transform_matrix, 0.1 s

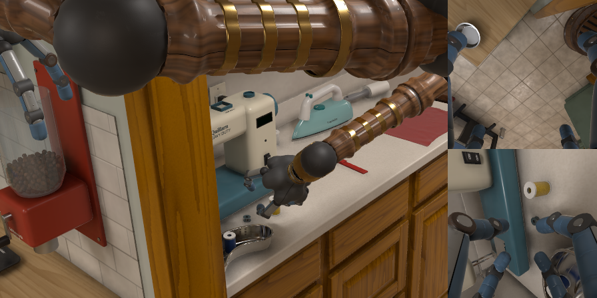R 731 -64 115, 75 -15 -64, -30 78 -54, 61, tips 0 -40 179, 40 0 179, 0 41 179, -40 0 179. L 610 628 608, 0 0 -100, 0 -100 0, 195, tips 0 110 179, 110 0 179, 0 -110 179, -110 0 179. Camera -307 1001 953, 67 -60 -43, -69 -72 -8
right matrix: -0.587 -0.300 0.752 0.731 -0.600 0.785 -0.155 -0.064 -0.544 -0.542 -0.641 0.115; gripper: 0.061; thumb: 0.000 -0.040 0.179; index: 0.040 0.000 0.179; middle: 0.000 0.041 0.179; ring: -0.040 0.000 0.179
left matrix: 1.000 0.001 -0.002 0.610 0.001 -1.000 -0.002 0.628 -0.002 0.002 -1.000 0.608; gripper: 0.195; thumb: 0.000 0.110 0.179; index: 0.110 0.000 0.179; middle: 0.000 -0.110 0.179; ring: -0.110 0.000 0.179

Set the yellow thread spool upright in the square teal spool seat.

right matrix: -0.613 -0.266 0.744 0.732 -0.574 0.797 -0.188 -0.105 -0.543 -0.542 -0.641 0.105; index: 0.041 0.001 0.179
left matrix: 1.000 0.001 -0.001 0.610 0.001 -1.000 -0.001 0.628 -0.001 0.001 -1.000 0.608
